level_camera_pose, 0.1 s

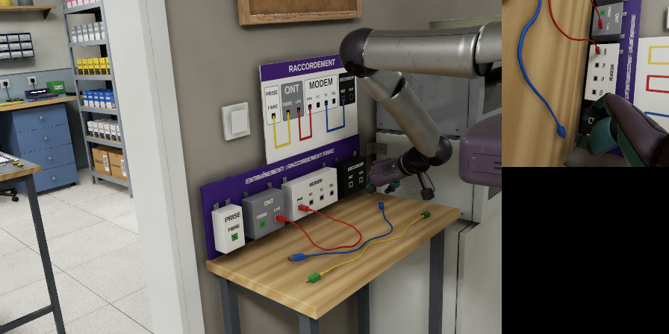R 334 457 1309, 6 67 74, -100 -1 9, 16, tips 15 25 124, 15 69 126, 6 43 74, -10 40 66, -21 40 59. Base. Camera 522, -2 26 96, 100 8 0
R584614577506567574400499509016t500500500i500500500m500500500r500500500l500500500 B500500500

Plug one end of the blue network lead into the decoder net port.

R584620578511567574401500516015l500499501
